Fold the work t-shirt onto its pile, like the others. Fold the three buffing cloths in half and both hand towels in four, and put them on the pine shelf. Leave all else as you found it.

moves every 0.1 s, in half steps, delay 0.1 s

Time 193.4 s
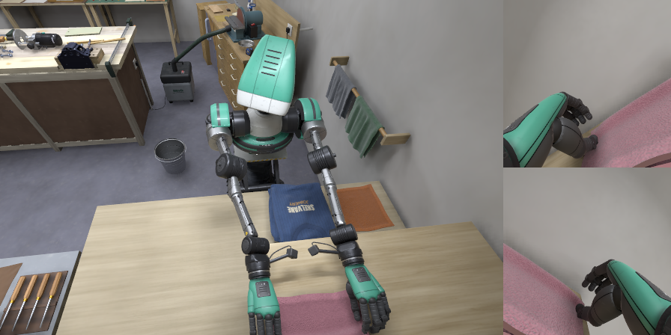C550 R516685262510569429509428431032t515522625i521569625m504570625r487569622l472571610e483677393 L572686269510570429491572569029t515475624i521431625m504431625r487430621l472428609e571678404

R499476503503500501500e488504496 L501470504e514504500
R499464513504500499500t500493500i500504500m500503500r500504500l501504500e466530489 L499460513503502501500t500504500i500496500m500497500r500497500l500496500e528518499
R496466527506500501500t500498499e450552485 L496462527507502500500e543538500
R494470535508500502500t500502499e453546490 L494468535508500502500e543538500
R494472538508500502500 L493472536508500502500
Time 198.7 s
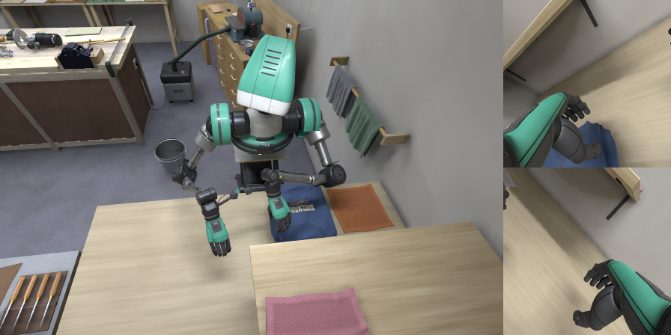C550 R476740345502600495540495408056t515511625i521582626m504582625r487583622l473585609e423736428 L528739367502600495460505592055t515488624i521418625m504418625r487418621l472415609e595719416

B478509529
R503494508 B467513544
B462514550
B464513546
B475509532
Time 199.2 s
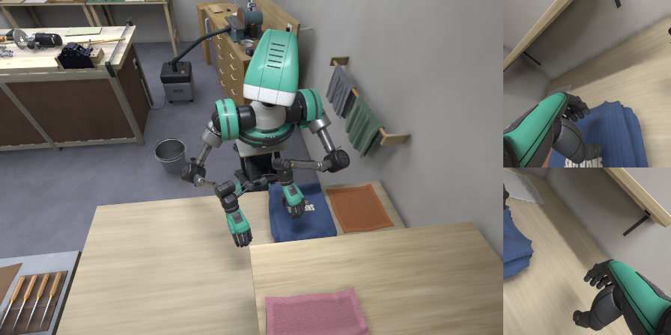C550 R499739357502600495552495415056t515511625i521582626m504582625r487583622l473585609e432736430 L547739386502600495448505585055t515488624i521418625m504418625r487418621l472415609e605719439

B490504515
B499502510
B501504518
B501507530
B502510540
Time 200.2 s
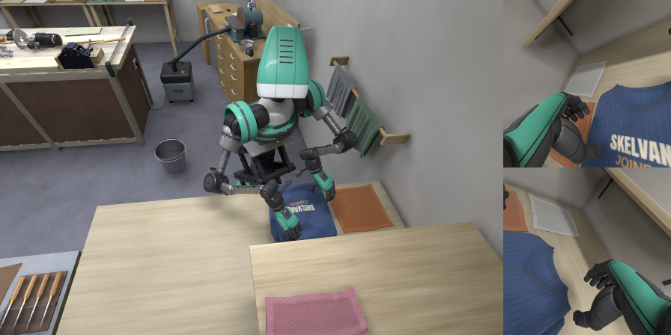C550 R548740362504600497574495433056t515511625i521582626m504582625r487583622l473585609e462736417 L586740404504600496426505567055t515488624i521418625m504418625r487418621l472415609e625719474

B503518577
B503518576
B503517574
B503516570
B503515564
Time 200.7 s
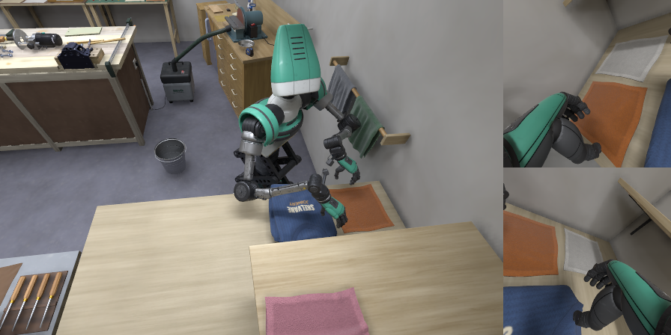C550 R596740378504600498590495457056t515511625i521582626m504582625r487583622l473585609e498736406 L620740429504600497410505543055t515488624i521418625m504418625r487418621l472415609e639719507

B502513556
B502511547
B502509536
B501506524
B500503513
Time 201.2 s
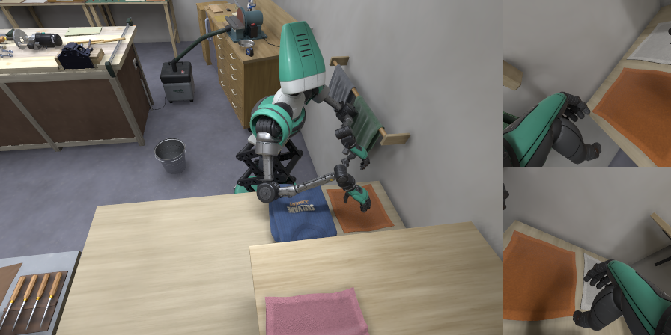C550 R623740395505600498596495474056t515511625i521582626m504582625r487583622l473585609e524736405 L638739450505600498404505526055t515488624i521418625m504418625r487418621l472415609e642719532

hold
hold
hold
hold
hold
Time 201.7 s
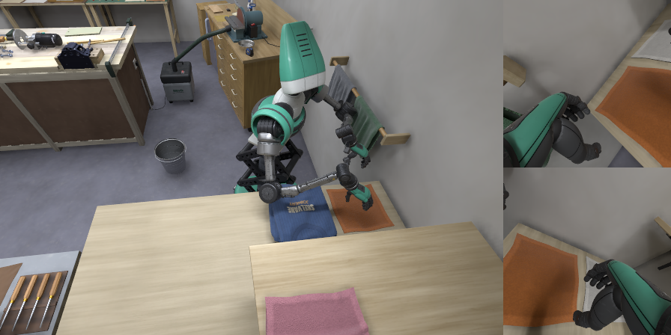C550 R625740396505600499597495475056t515511625i521582626m504582625r487583622l473585609e527736405 L639739451505600498403505525055t515488624i521418625m504418625r487418621l472415609e642719535

hold
hold
hold
hold
hold
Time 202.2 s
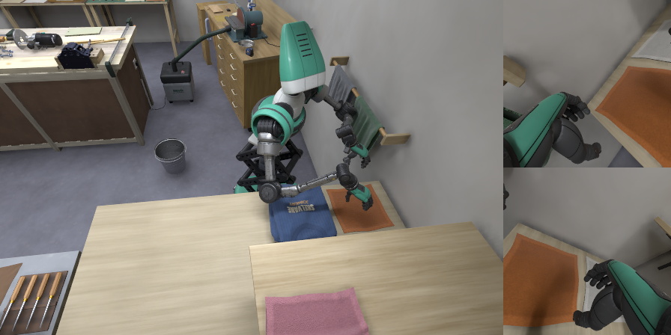C550 R625740396505600499597495475056t515511625i521582626m504582625r487583622l473585609e527736405 L639739451505600498403505525055t515488624i521418625m504418625r487418621l472415609e642719534

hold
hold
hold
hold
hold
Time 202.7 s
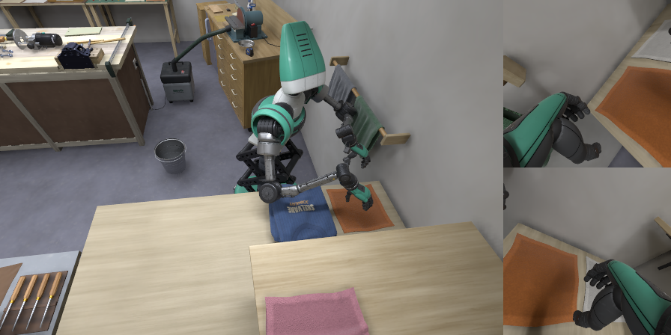C550 R625740396505600499597495475056t515511625i521582626m504582625r487583622l473585609e527736405 L639739451505600498403505525055t515488624i521418625m504418625r487418621l472415609e642719534

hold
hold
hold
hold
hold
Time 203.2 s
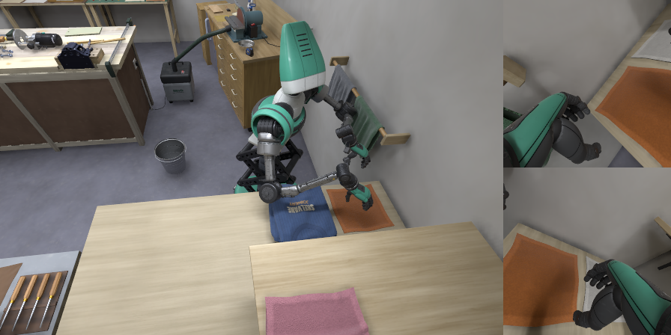C550 R625740396505600499597495475056t515511625i521582626m504582625r487583622l473585609e527736405 L639739451505600498403505525055t515488624i521418625m504418625r487418621l472415609e642719534

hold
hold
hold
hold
B498499501
B492493501
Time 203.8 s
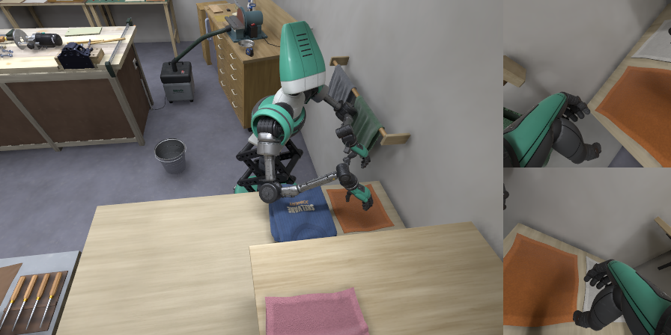C550 R625740396505600499597495475056t515511625i521582626m504582625r487583622l473585609e527736405 L639739451505600498403505525055t515488624i521418625m504418625r487418621l472415609e642719534

B485485500
B480480500
B480480500
B486486500
B494494500
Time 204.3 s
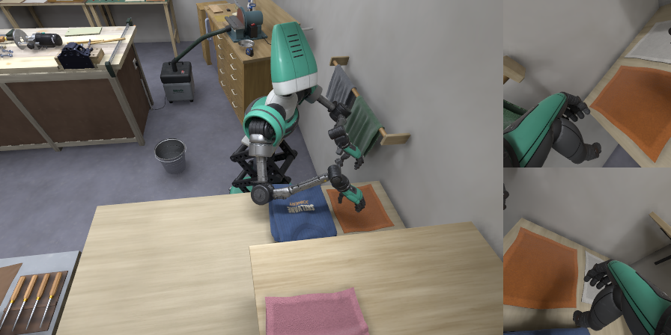C550 R614740394505600499597495475056t515511625i521582626m504582625r487583622l473585609e516736402 L627739448505600498403505525055t515488624i521418625m504418625r487418621l472415609e631719532

hold
hold
hold
hold
hold
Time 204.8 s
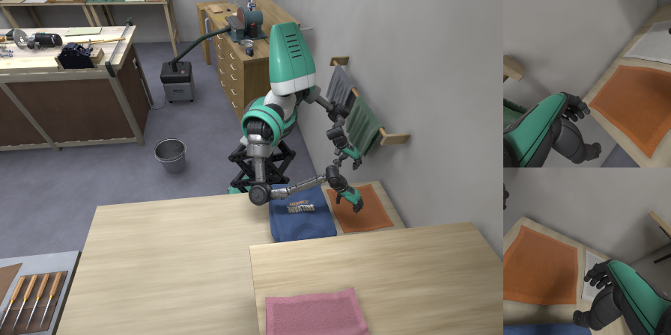C550 R613740394505600499597495475056t515511625i521582626m504582625r487583622l473585609e514736402 L627740448505600498403505524055t515488624i521418625m504418625r487418621l472415609e629719531

hold
hold
R514506496500496500500 L506506498500496500500
R525514491500492500500 L510514493500494500500
R539524486501490502500 L517524489500490500500
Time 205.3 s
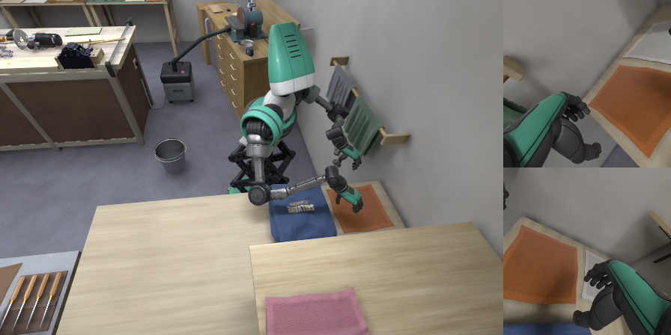C550 R613740393505600499597495476056t515511625i521582626m504582625r487583622l473585609e515736402 L627740448505600498403505523055t515488624i521418625m504418625r487418621l472415609e629719531

R551532483501486502500 L522532486501486502500
R556536483500484500500 L525536486499484503500
R556538483500484500500 L525538486498484501500
R554538484498484501500 L523538487500484500500
R552538485500486500500 L522540486500484500500
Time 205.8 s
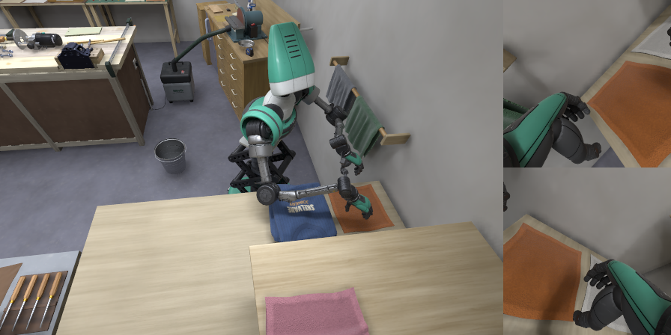C550 R627749389503600500599497489056t515511625i521582626m504582625r487583622l473585609e525735402 L632749444504600499401504511055t515488624i521418625m504418625r487418621l472415609e627722529

R551540486500486500500 L523540487500484500500
R552542488499484498500 L521540489500484500500
R553544489499484498500 L521542489498486501500
R551544490500486500500 L520544487498486501500e491504487
R549546492500486500500 L521546489500486500500
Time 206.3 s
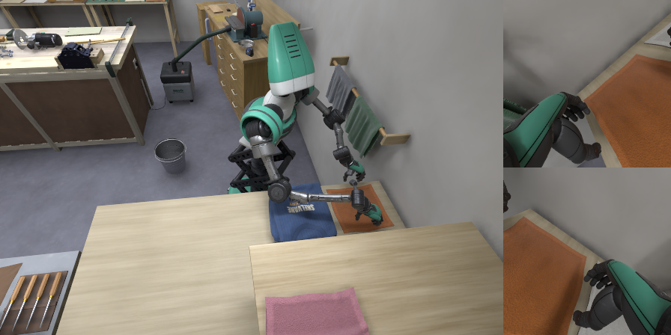C550 R641760385503600500600497504056t515511625i521582626m504582625r487583622l473585609e538732405 L638760441503600500400503496055t515488624i521418625m504418625r487418621l472415609e623725525

R547546491500486500500 L519544490500486500500
R539538494497490499500 L514536493498490501500
R527526497497494499500 L511524495498494501500
R512514500 L506512498500496500500
L500504500
